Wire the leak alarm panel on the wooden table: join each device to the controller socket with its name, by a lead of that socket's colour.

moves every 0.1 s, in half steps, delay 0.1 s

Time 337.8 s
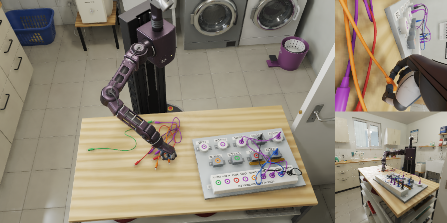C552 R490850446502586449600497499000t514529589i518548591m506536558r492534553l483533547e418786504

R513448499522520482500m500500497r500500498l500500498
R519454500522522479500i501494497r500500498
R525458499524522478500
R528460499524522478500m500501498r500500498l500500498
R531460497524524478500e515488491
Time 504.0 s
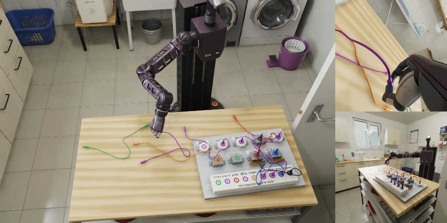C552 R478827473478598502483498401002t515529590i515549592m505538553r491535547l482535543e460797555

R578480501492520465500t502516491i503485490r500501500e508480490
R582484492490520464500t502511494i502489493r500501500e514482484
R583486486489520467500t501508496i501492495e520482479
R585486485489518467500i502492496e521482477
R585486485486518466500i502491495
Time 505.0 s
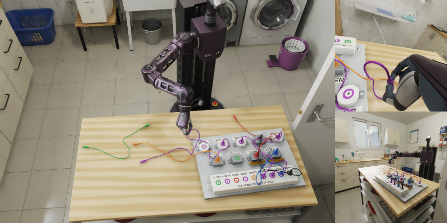C552 R519819469533592480450499413002t514529590i516549592m505538553r492536547l482535543e469791546

R557520493481518472500
R540538497480518475500
R526552500481516477500e499534506
R511556503486512481500e494530509
R503550505490508487500
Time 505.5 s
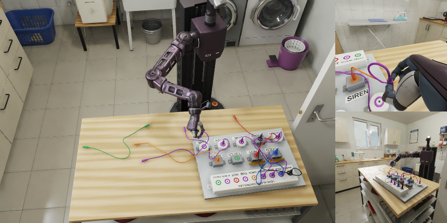C552 R532825466548578460437498422002t515529590i516549592m505538553r492536547l482535543e473798544

R500536504494506494500
R502522503498502497500
hold
hold
hold
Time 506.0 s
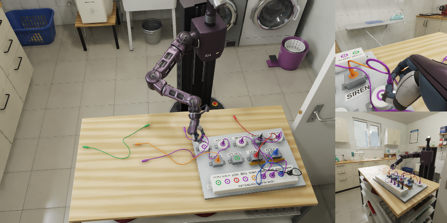C552 R533833466551573454434499425002t515529590i516549592m505538553r492536547l482535543e472803545

hold
hold
hold
R501498502
hold
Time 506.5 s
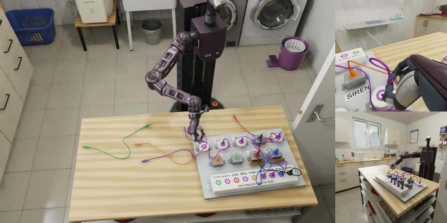C552 R532833466551573454434499425002t515529590i516549592m505538553r492536547l482535543e472803545

hold
hold
hold
hold
hold
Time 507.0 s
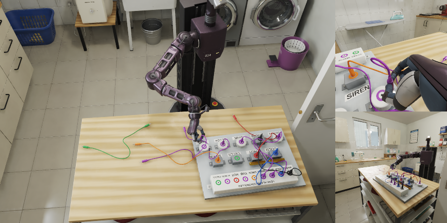C552 R532833466551573454434499425002t515529590i516549592m505538553r492536547l482535543e472803545

hold
hold
R506502499
R510504496498500501500
R515508491
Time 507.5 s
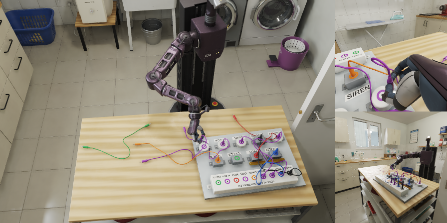C552 R533834466551573454434499425002t515529590i516549592m505538553r492536547l482535543e472803545

R520512487497502499500
R520514487497502499500
R518514491
R510510496498500501500
R504506500
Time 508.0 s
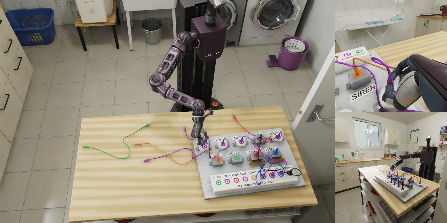C552 R537837462551572453433498425002t515529590i516549592m505538553r492536547l482535543e477805543

hold
hold
hold
hold
hold
